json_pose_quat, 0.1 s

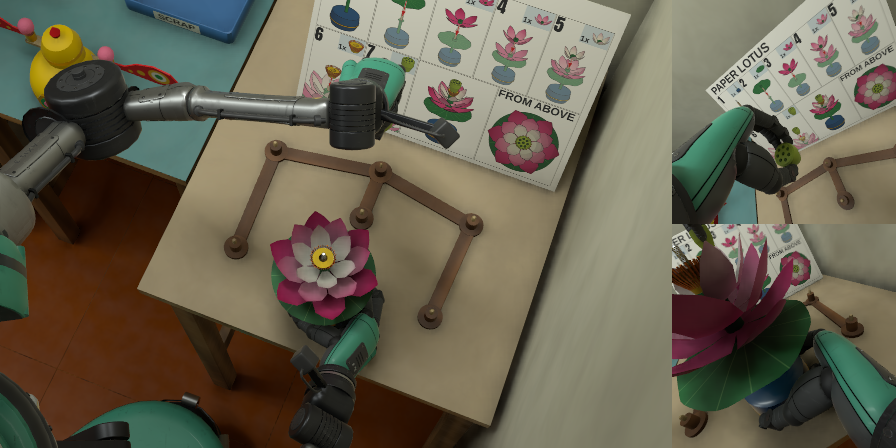R 441 245 29, -28 80 -53, 95 33 -1, 84, tips 15 -3 125, 24 96 126, 6 96 125, -10 40 62, -21 39 56. L 542 417 219, 0 0 -100, -43 -90 0, 24, tips 15 -28 124, 23 -66 125, 6 -66 125, -10 -42 56, -22 -42 51. Base. Camera 378 -141 1343, 7 35 -93, 99 -17 1
{"right": {"position": [0.441, 0.245, 0.029], "rotation": [0.396, -0.509, -0.712, -0.279], "gripper": 0.084, "thumb": [0.015, -0.003, 0.125], "index": [0.024, 0.096, 0.126], "middle": [0.006, 0.096, 0.125], "ring": [-0.010, 0.040, 0.062], "little": [-0.021, 0.039, 0.056]}, "left": {"position": [0.542, 0.417, 0.219], "rotation": [0.001, -0.976, 0.220, -0.001], "gripper": 0.024, "thumb": [0.015, -0.028, 0.124], "index": [0.023, -0.066, 0.125], "middle": [0.006, -0.066, 0.125], "ring": [-0.010, -0.042, 0.056], "little": [-0.022, -0.042, 0.051]}, "base": [0.000, 0.000, 0.000]}

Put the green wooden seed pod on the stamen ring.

{"right": {"rotation": [0.395, -0.509, -0.712, -0.278], "gripper": 0.070, "thumb": [0.015, 0.020, 0.126], "index": [0.023, 0.084, 0.127], "middle": [0.006, 0.084, 0.125], "ring": [-0.010, 0.040, 0.059], "little": [-0.020, 0.039, 0.054]}, "left": {"position": [0.530, 0.394, 0.239], "rotation": [0.000, -0.987, 0.158, -0.002], "gripper": 0.009, "thumb": [0.016, -0.047, 0.118], "index": [0.022, -0.057, 0.123], "middle": [0.006, -0.057, 0.122], "ring": [-0.011, -0.042, 0.056], "little": [-0.021, -0.041, 0.052]}}
